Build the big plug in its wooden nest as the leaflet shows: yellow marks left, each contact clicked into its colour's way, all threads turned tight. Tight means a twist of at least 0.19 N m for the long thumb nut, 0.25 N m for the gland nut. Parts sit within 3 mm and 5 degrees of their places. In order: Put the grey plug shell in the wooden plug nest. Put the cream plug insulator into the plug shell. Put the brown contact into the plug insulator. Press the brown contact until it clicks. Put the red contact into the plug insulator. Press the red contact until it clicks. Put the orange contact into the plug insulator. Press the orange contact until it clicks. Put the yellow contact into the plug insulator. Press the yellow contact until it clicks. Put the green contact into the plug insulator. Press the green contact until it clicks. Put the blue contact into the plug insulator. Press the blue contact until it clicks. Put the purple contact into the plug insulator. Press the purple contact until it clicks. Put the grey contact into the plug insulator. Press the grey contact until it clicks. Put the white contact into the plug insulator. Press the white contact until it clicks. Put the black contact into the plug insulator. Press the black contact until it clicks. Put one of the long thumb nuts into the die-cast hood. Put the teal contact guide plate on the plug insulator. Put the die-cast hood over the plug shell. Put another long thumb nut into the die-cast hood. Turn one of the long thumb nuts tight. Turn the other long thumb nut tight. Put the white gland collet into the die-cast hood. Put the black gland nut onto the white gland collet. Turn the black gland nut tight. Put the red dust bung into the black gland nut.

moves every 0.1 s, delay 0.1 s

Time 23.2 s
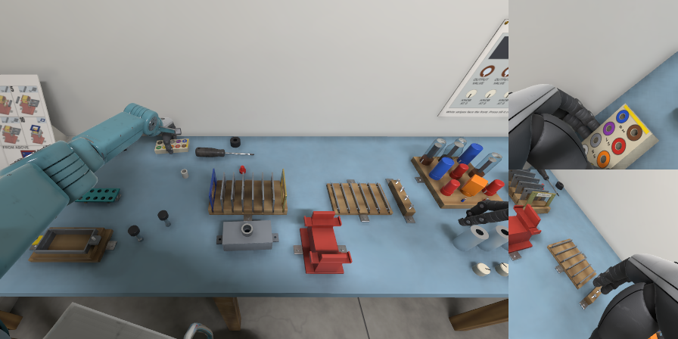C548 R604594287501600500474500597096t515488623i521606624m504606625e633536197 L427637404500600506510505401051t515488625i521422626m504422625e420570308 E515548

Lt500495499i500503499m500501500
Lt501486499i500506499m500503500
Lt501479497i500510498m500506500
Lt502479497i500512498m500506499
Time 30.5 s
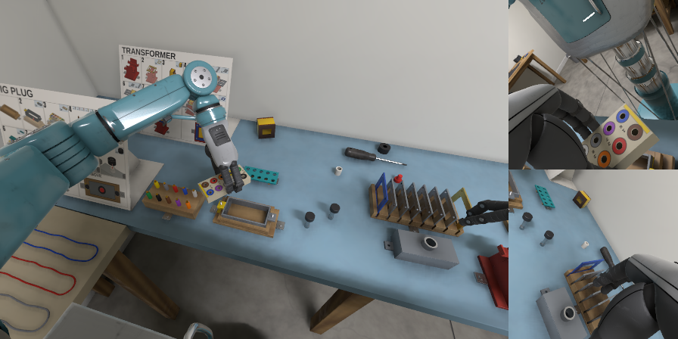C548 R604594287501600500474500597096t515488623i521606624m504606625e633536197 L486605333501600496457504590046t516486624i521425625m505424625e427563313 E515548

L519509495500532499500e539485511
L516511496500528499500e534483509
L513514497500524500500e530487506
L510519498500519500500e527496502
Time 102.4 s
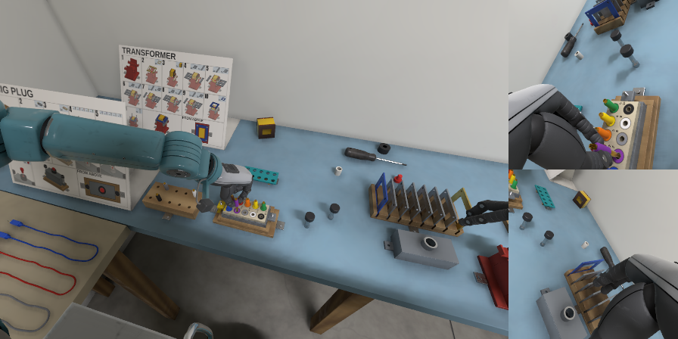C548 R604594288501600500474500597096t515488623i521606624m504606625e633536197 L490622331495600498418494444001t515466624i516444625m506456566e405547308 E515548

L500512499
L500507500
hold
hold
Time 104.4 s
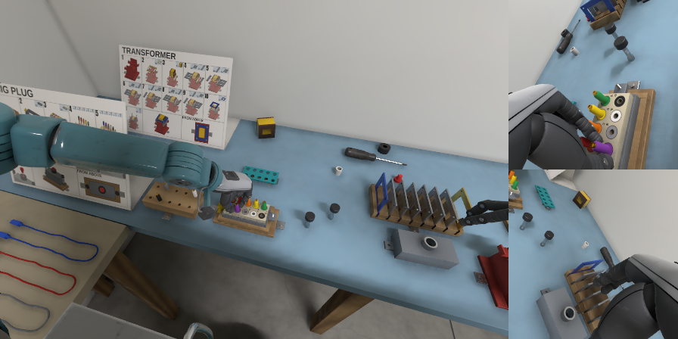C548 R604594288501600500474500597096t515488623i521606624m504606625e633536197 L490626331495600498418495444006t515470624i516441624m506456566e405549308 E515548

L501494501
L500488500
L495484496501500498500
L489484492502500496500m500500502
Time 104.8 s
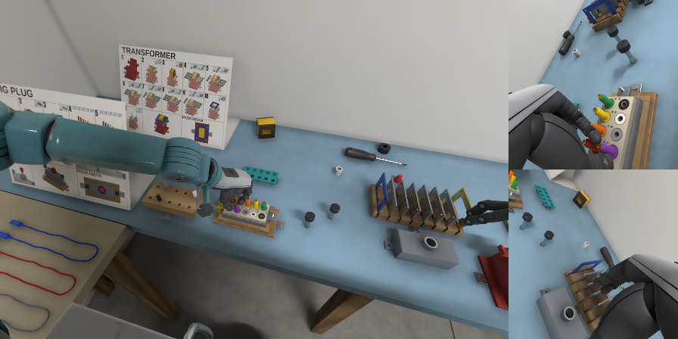C548 R604594287500600500474500597096t515488623i521606624m504606625e633536197 L489622330496600498418496444008t515470624i515437625m506456566e403547307 E515548

L488493492m500500505
L492504494501500498500t500501500
L496511497m500500505
L498513498m500500502
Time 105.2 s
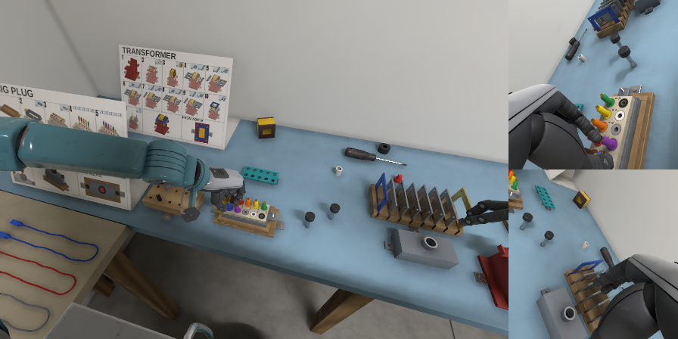C548 R604594288501600500474500597096t515488623i521606624m504606625e633536197 L486620328500600501417501444008t515470624i515436625m506457571e397548303 E515548

L497513498m500500502
Li500500501
hold
Lm500500501
L497511497i500499501
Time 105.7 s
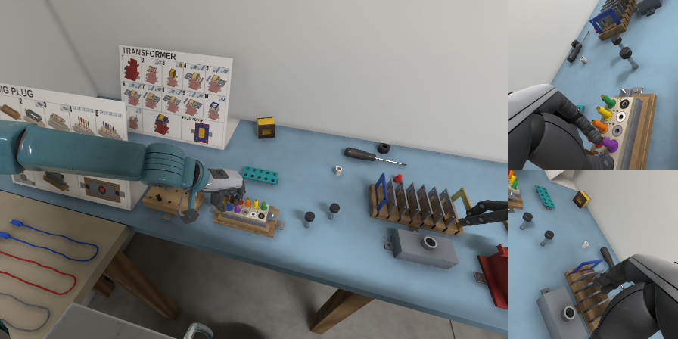C548 R604594288500600500474500597096t515488623i521606624m504606625e633536197 L486620328502600502417503444008t515470624i515437625m507457573e397548303 E515548

L498504499
L499497501i500498501
L499492502i500499501
L495489503
L482493508i500501499
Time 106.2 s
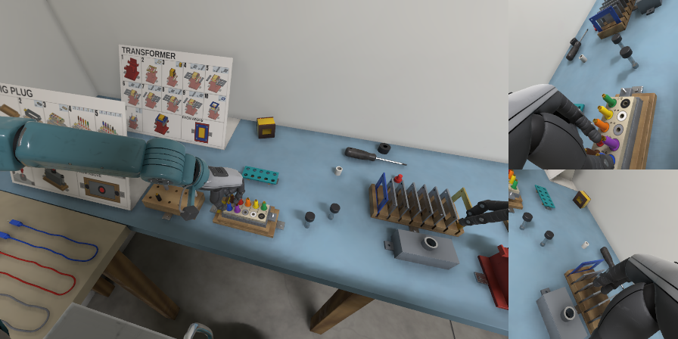C548 R604594287500600500474500597096t515488623i521606624m504606625e633536197 L485618328500600500417500444009t515470624i515435626m507457573e397546303 E515548

L468499515i500501499m500500501e481488485
L458502520
L453502522
L451503522
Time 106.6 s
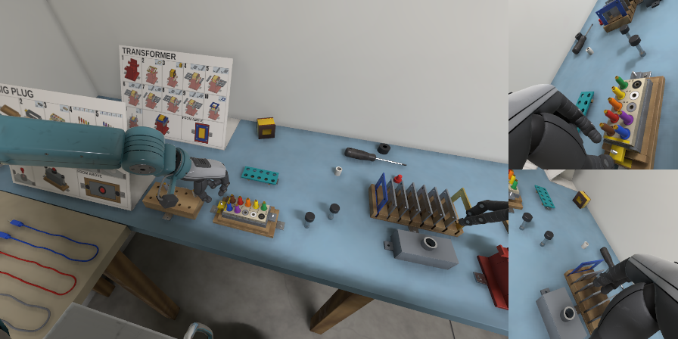C548 R604594288501600500474500597096t515488623i521606624m504606625e633536197 L471618335500600500417500444009t515470624i515436625m507457574e388542295 E515548

L451502522
L451502522500500500500
L453503522
L457505520
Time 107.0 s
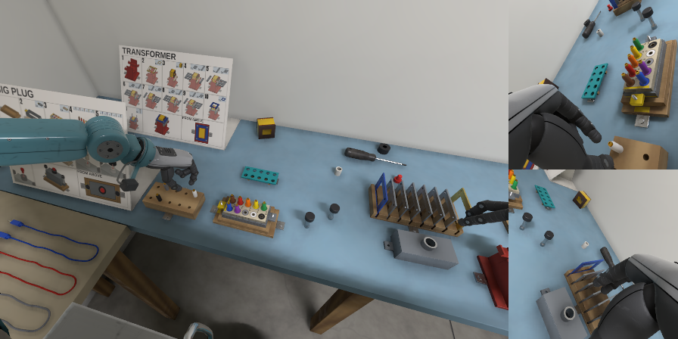C548 R604594288500600500474500597096t515488623i521606624m504606625e633536197 L450618345500600500418500443009t515470624i515436625m507457574e381541287 E515548

L464508516
L478516510
L491524504
L498523501
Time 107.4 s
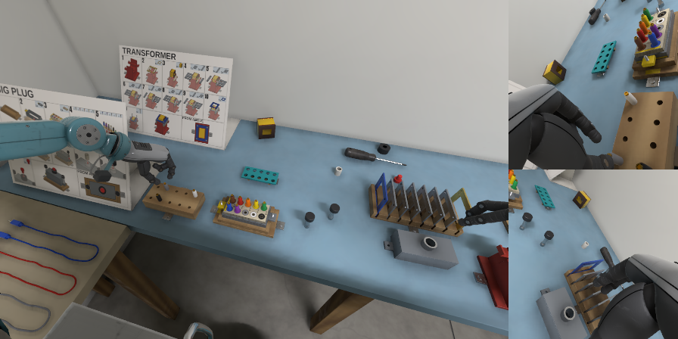C548 R604594288501600500474500597096t515488623i521606624m504606625e633536197 L437625351500600500418500443009t515470624i515436625m507457574e381543287 E515548

L500516500
L501508500
L500503500
hold
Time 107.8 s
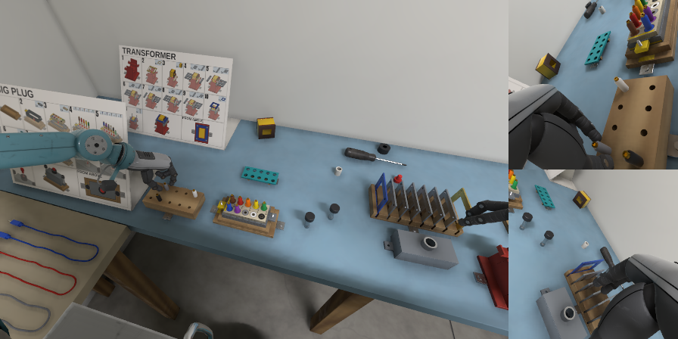C548 R604594288501600500474500597096t515488623i521606624m504606625e633536197 L437630351500600500418500443009t515470624i515436625m507457574e382545288 E515548

hold
Lt500498500i500502500
Lt500496500i500504500
Li500504500
Lt500496500i500505500
Lt500496500i501505500
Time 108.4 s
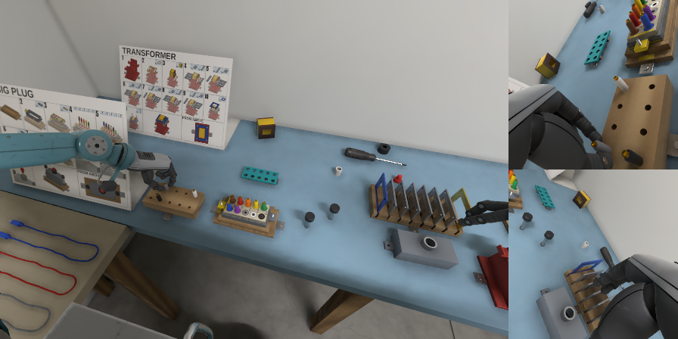C548 R604594288501600500474500597096t515488623i521606624m504606625e633536197 L437630351500600500418500443003t515467624i516440625m507457574e382545288 E515548

Li501505500
Lt500501500i500501500
Lt500497499i500504499m500500499
L500500500t501495498i501505498m500500497e501496502
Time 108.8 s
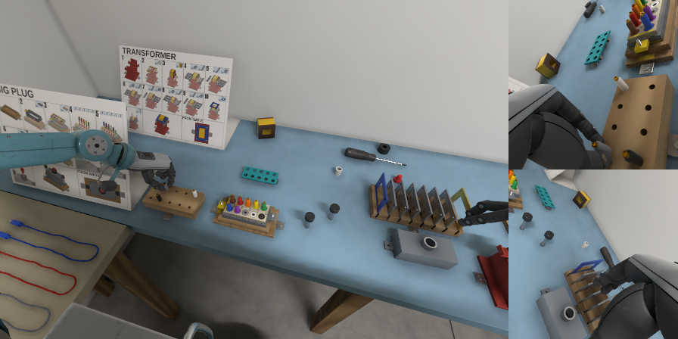C548 R604594288501600500474500597096t515488623i521606624m504606625e633536197 L437630351500600500418500443001t515466624i516442626m507457574e382545288 E515548

L500495500t501494498i501506498
L500488500m500500497
L500478500m500500497
L500468500t500495499m500500497
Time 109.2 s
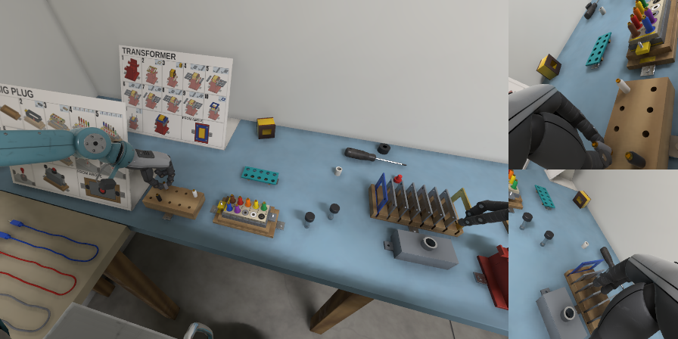C548 R604594288501600500474500597096t515488623i521606624m504606625e633536197 L437626351500600500418500443000t515465624i516443625m507457571e381542287 E515548

L501460500m500500497
L505457498
L519467493
L534480487
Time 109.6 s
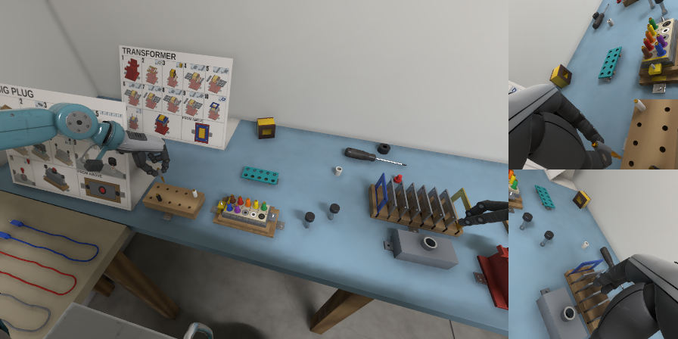C548 R604594288501600500474500597096t515488623i521606624m504606625e633536197 L439609350500600501418500443000t515465624i516443625m507456568e378539283 E515548

L544491483t501495499m500499499
L548497482e512495518
L549500482
L549500482
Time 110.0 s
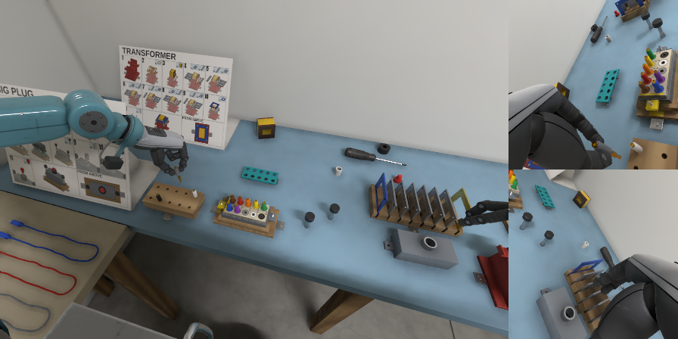C548 R604594288501600500474500597096t515488623i521606624m504606625e633536197 L458606343499600501417500444001t515465624i516443625m507456567e383537290 E515548

L549500481
L549500481
L548500481
L547501482e531503526
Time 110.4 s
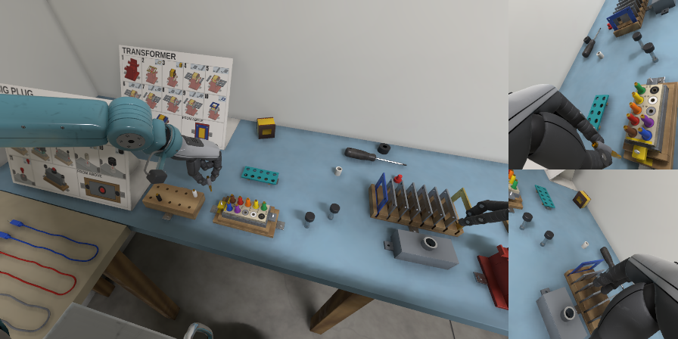C548 R604594288501600500474500597096t515488623i521606624m504606625e633536197 L479606335499600500417500444001t515465624i516443625m507455567e394538301 E515548

L540504485e531502523
L531509488e525507517
L517517493e515513509
L506523498e508514504
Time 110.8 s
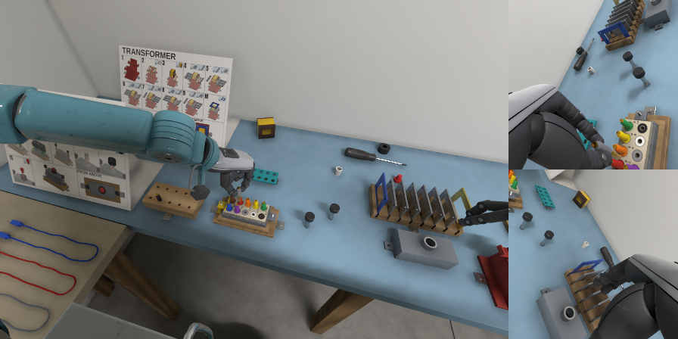C548 R604594288501600500474500597096t515488623i521606624m504606625e633536197 L494609329500600500417500444001t515465624i516443625m507455567e404541309 E515548

L500522500
L499516500
L500508500
L500502500
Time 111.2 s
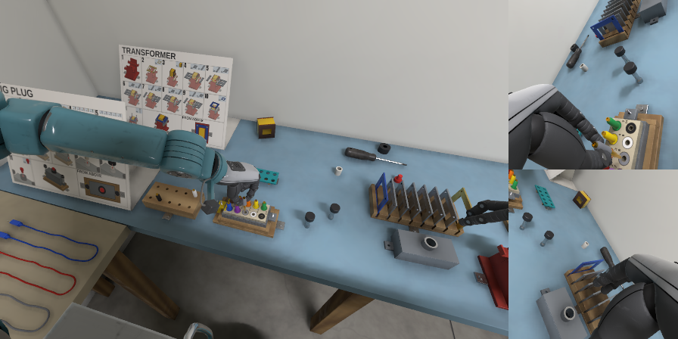C548 R604594287501600500474500597096t515488623i521606624m504606625e633536197 L495617329500600500418500443001t515465624i516443625m507455567e406545309 E515548

hold
hold
hold
L500503501
L500506501
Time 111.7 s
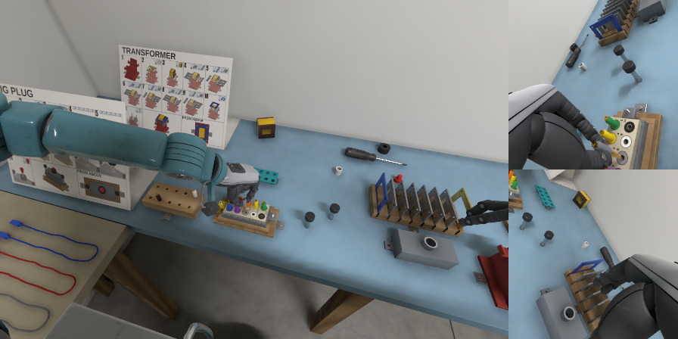C548 R604594288501600500474500597096t515488623i521606624m504606625e633536197 L495617329500600500418500443001t515465624i516443625m507455567e406545309 E515548

L501508500
L501509500
L500512500
L500515500
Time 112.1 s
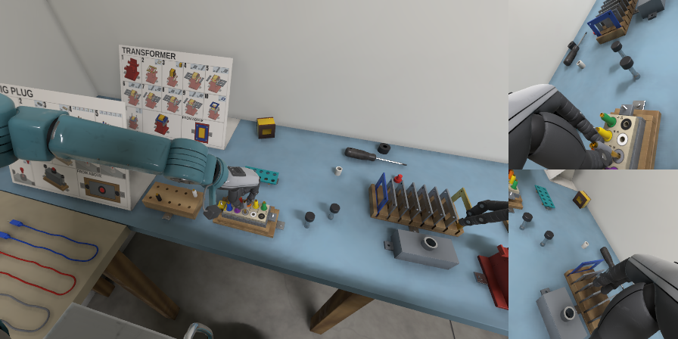C548 R604594287501600500474500597096t515488623i521606624m504606625e633536197 L495621329500600500418500443001t515465624i516443625m507455567e406548309 E515548

L500514500
L500511500
L500506500
hold
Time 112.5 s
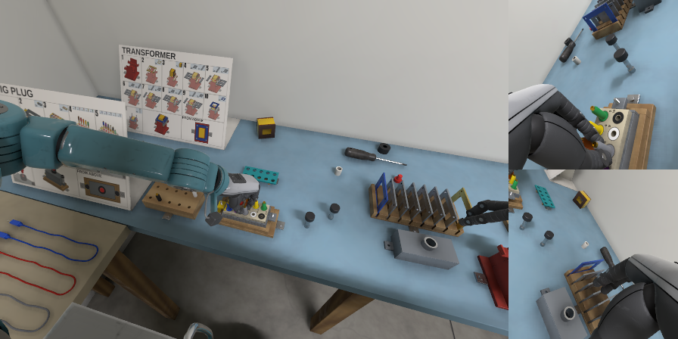C548 R604594288501600500474500597096t515488623i521606624m504606625e633536197 L495626329500600500418500443001t515465624i516443625m507455567e407550309 E515548

hold
Lt500497499i500502499
Lt500501500i500501500
Li500499500
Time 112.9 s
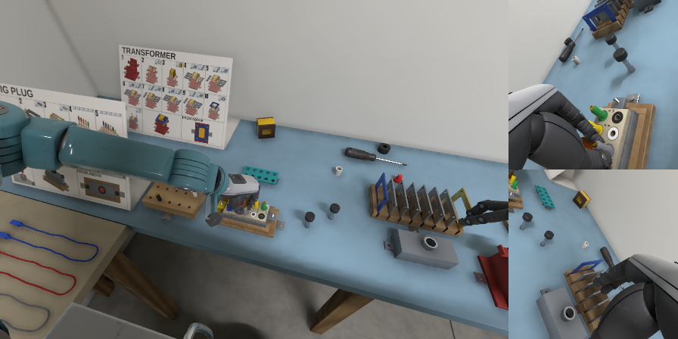C548 R604594288501600500474500597096t515488623i521606624m504606625e633536197 L495626329500600500418500443001t515465624i516443625m507455567e407550309 E515548

Lt500502500i500498500
Lt500502500i500498500
Lt500503500i499497500
Lt500503500i499496500
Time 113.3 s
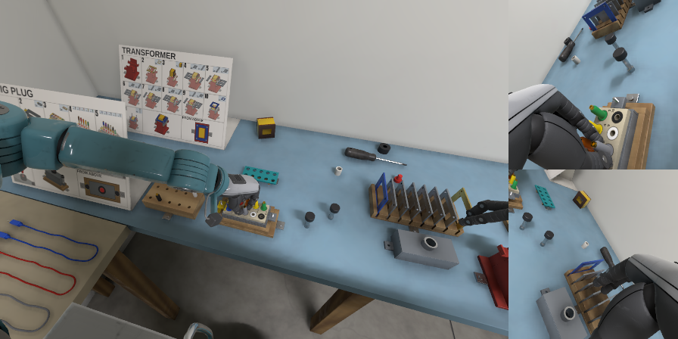C548 R604594287501600500474500597096t515488623i521606624m504606625e633536197 L495626329500600500418500443005t515468624i516440625m507455567e407551309 E515548

Li499496500m500501503
Lm500502504
Li500496500m500501503
Lm500500502
Li499496500
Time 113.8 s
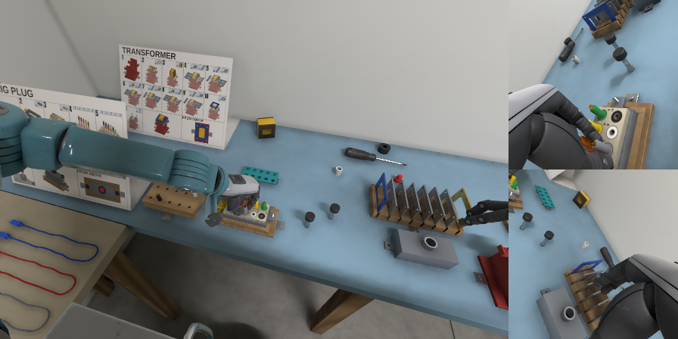C548 R604594288501600500474500597096t515488623i521606624m504606625e633536197 L495626329500600500418500443007t515470624i516439625m507457571e407551309 E515548

L501496501i499495501
L501491501
L498486498i499495501
L493483494
L490488492i500501500m499500502
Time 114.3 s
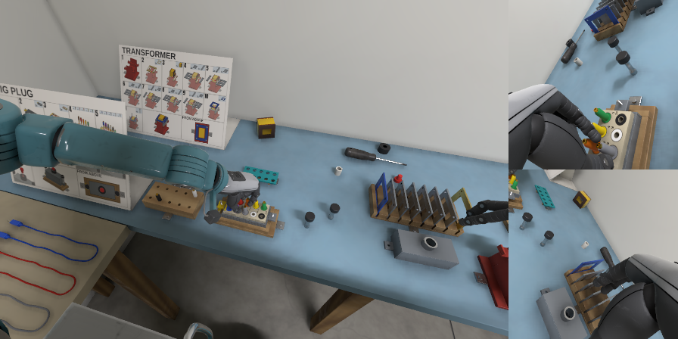C548 R604594287500600500474500597096t515488623i521606624m504606625e633536197 L494622328500600500417500444009t515470624i515434626m507456571e405548308 E515548

L491499493
L495508496
L498511498i500502500m500500502e501503500
L498512499
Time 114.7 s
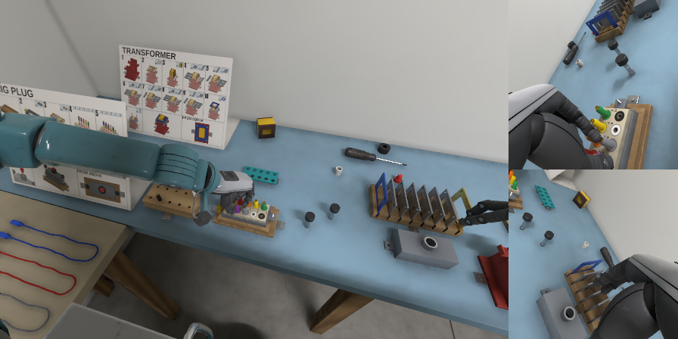C548 R604594288501600500474500597096t515488623i521606624m504606625e633536197 L491620326501600501417501444009t515470624i515435626m506457573e402548307 E515548

L497512498
hold
Li500501500
hold
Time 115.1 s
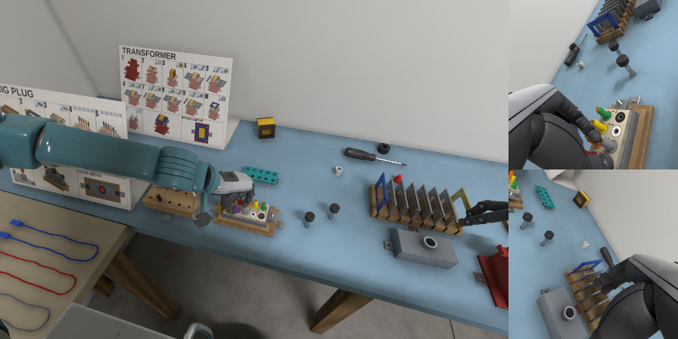C548 R604594288500600500474500597096t515488623i521606624m504606625e633536197 L492621327502600502417503444008t515470624i515436625m506457574e402548307 E515548

L497507498
L499500500
L500494501498499502500
L500489501
L492490505
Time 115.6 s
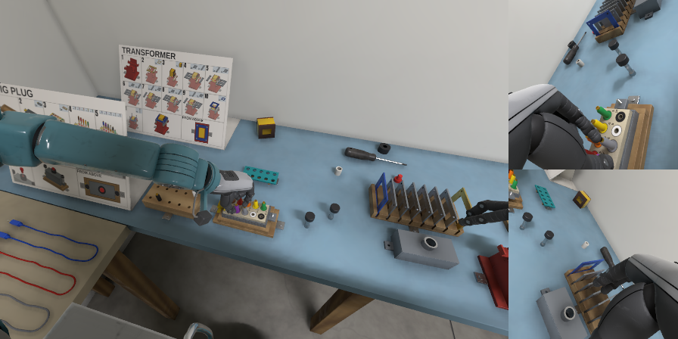C548 R604594287501600500474500597096t515488623i521606624m504606625e633536197 L491619326500600500418500443008t515470624i515436625m506457574e403546307 E515548

L479496512
L467500518i500499500
L459502522e476488482
L456503524
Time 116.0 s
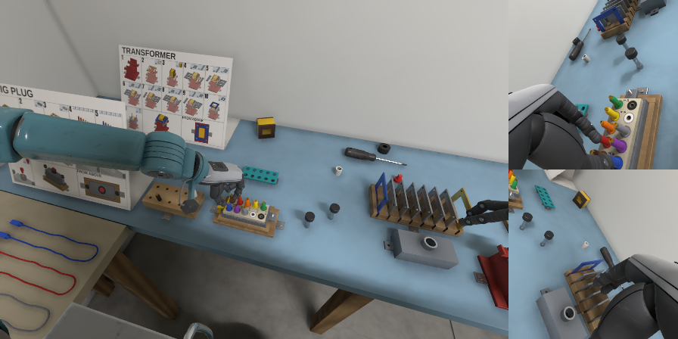C548 R604594287500600500474500597096t515488623i521606624m504606625e633536197 L481617332500600500418500443008t515470624i515436625m506457574e394542301 E515548

L456503525
L460505522
L466508519
L476515513
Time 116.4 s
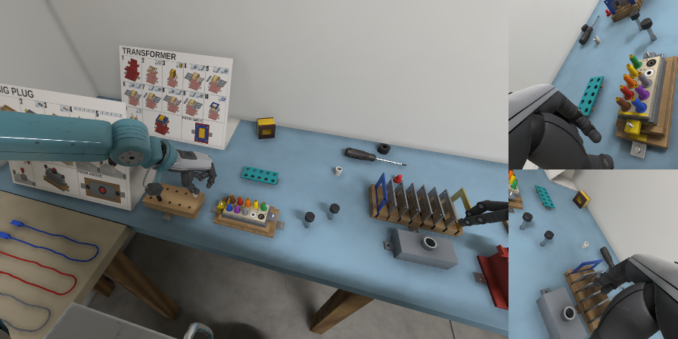C548 R604594288501600500474500597096t515488623i521606624m504606625e633536197 L463620342500600500418500443008t515470624i515436625m506457574e387540295 E515548

L489521506
L497523501
L500518500
L500511500
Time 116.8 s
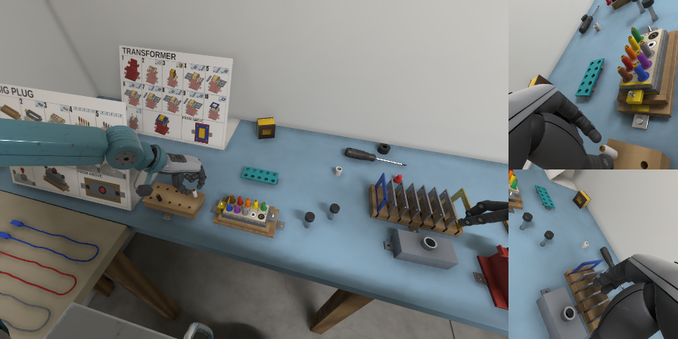C548 R604594288501600500474500597096t515488623i521606624m504606625e633536197 L459629345500600500418500443008t515470624i515436625m506457574e389543296 E515548

hold
hold
hold
hold
hold
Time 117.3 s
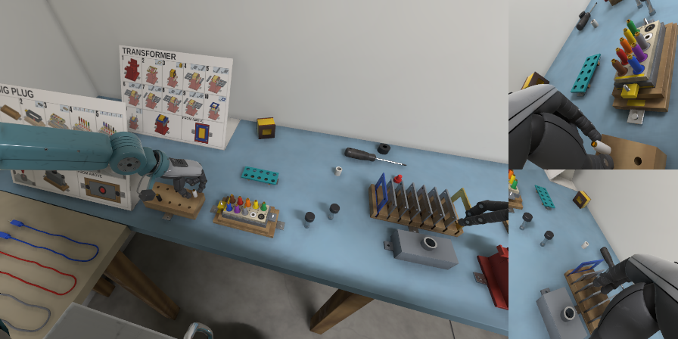C548 R604594288501600500474500597096t515488623i521606624m504606625e633536197 L459630345500600500418500443008t515470624i515436625m506457574e389543296 E515548

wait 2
Lt500495500i500505500
hold
Li500505500
Lt500496500i501505500
Lt500496500i501505500
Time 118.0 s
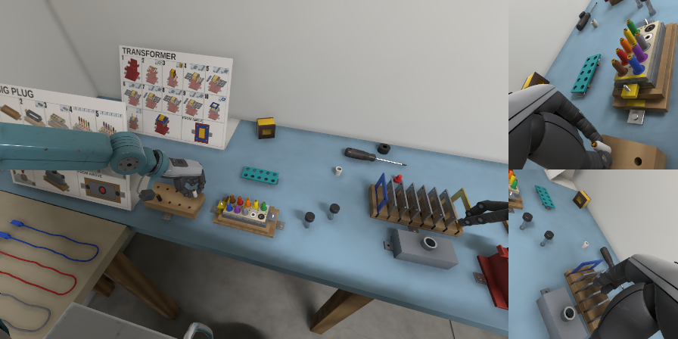C548 R604594288501600500474500597096t515488623i521606624m504606625e633536197 L459630345500600500418500443001t515465624i516441626m506457574e389543296 E515548

Lt501500500i500501500
Lt501496498i501505498m500500499
L500500500t501495498m500500497
L500497500t500493498i501506498
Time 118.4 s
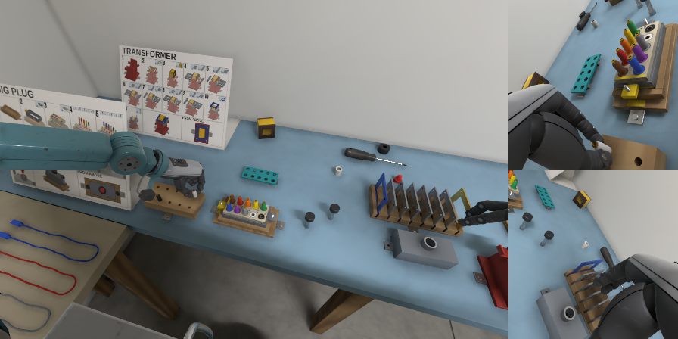C548 R604594288501600500474500597096t515488623i521606624m504606625e633536197 L459630345500600500418500443000t515465624i516443625m506457573e389543296 E515548

L501491500m500500497e499493500
L500481500m500500497
L500471500m500500497
L501461500t501495499m500500497
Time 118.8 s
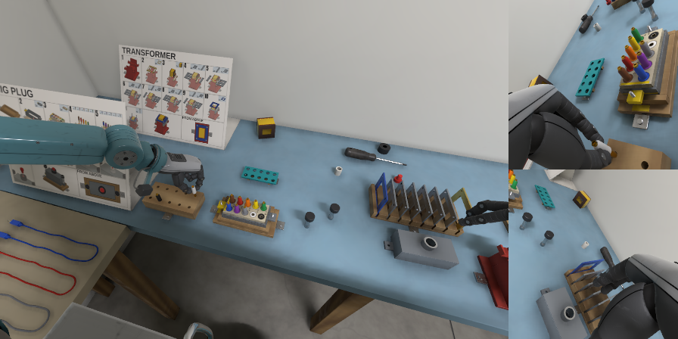C548 R604594288500600500474500597096t515488623i521606624m504606625e633536197 L459622345500600500418500443000t515464624i516442625m506456569e387540295 E515548

L504454499
L515460494m500500498
L533477486
L546492481e521494522
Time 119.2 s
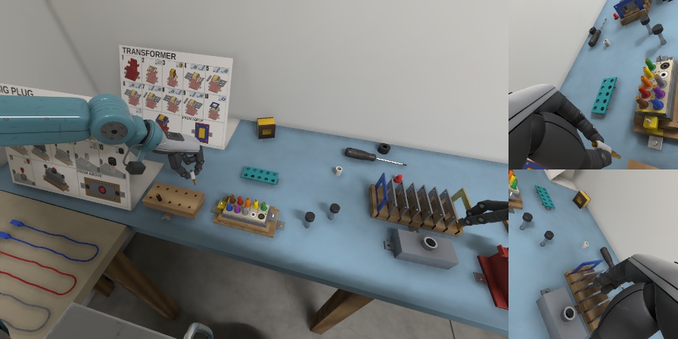C548 R604594288501600500474500597096t515488623i521606624m504606625e633536197 L466606342500600500418500443000t515464624i516443625m506456567e387535294 E515548

L550498480e527497526
L551500479e530499527
L551500478
L547502480
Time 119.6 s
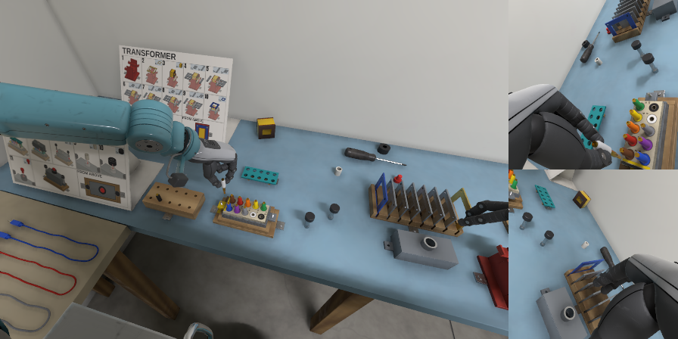C548 R604594287501600500474500597096t515488623i521606624m504606625e633536197 L488606333499600500418499443000t515464624i516443625m506456567e400535306 E515548

L541504483
L529511488
L514521494
L504524498
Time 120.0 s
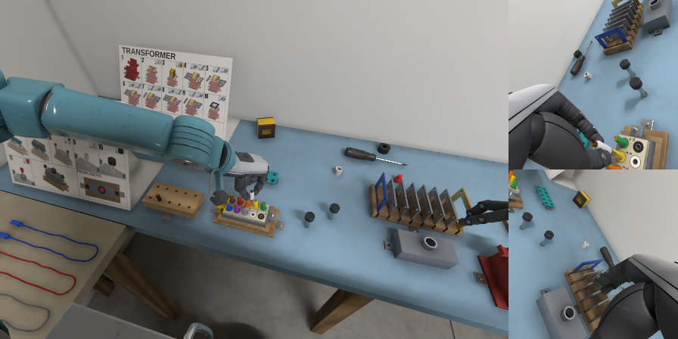C548 R604594288501600500474500597096t515488623i521606624m504606625e633536197 L500611327499600500418499443000t515464624i516443625m506456567e410540312 E515548

L500520500
L500513500
hold
hold
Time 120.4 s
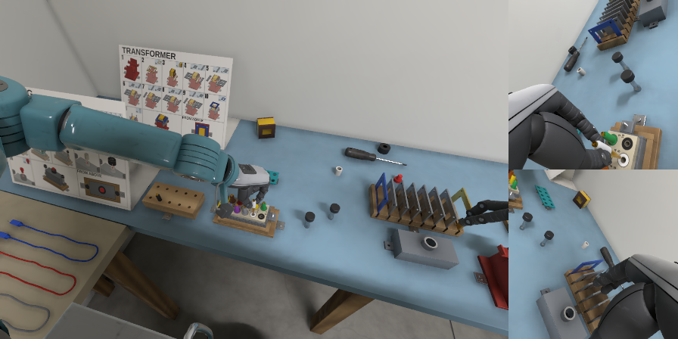C548 R604594288501600500474500597096t515488623i521606624m504606625e633536197 L500617327500600500418500443000t515464624i516443625m506456567e411544312 E515548

hold
L499502500
L498506500
L498508500e501501500
L500509499
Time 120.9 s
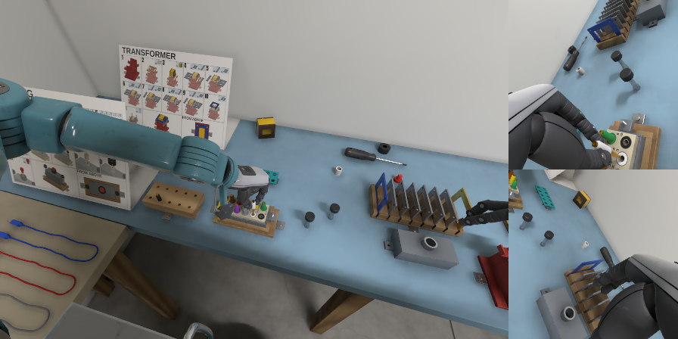C548 R604594288501600500474500597096t515488623i521606624m504606625e633536197 L500618327500600500418500443000t515464624i516443625m506456567e411545312 E515548

L501512500
L500515500
L499514500
L500511499
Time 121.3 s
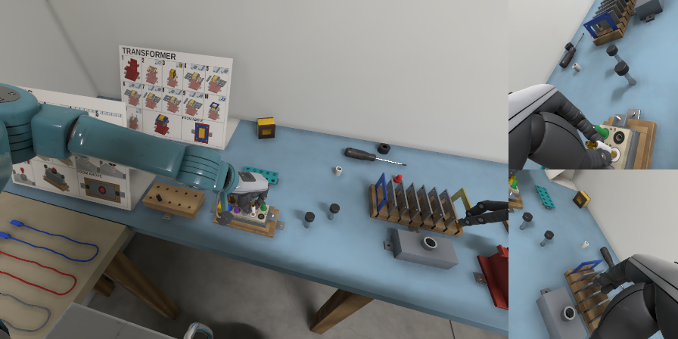C548 R604594288501600500474500597096t515488623i521606624m504606625e633536197 L500624327500600500418500443000t515464624i516443625m506456567e412548312 E515548

L500506500
hold
hold
Lt501495499i500504499
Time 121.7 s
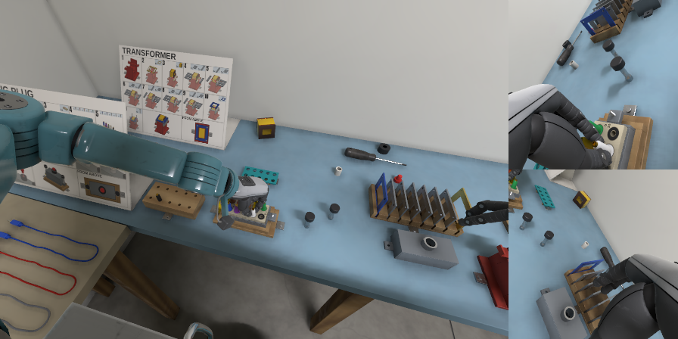C548 R604594288501600500474500597096t515488623i521606624m504606625e633536197 L500626327500600500418500443000t515464624i516443625m506456567e413549312 E515548

Lt500498500i500501500
L500500500t500501500i500499500
Lt500502500i500499500
Lt500502500i500498500
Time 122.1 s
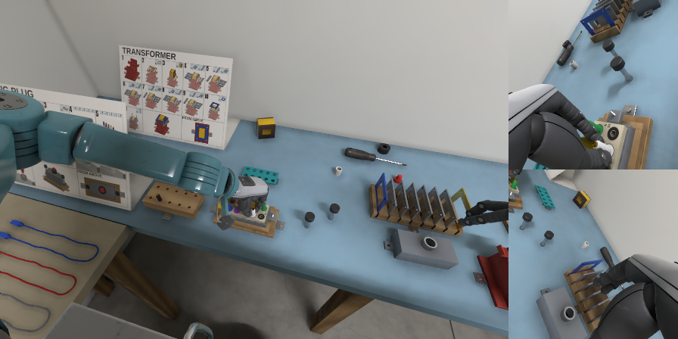C548 R604594288501600500474500597096t515488623i521606624m504606625e633536197 L500626327500600500418500443001t515465625i516441626m506456567e413549312 E515548

Lt500503500i500498500
Lt500504500i499496500m500500501
Li499496500m500500502
hold
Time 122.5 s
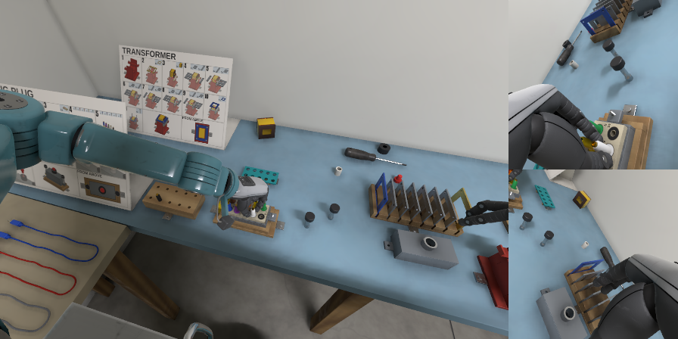C548 R604594288501600500474500597096t515488623i521606624m504606625e633536197 L500626327500600500418500443006t515469625i516439626m506456567e413549312 E515548

Lm500500502
Li500498500m500500502
Lm500500502
Li500498500m500500502
Lm500500502
L500499500i499497500m500500502
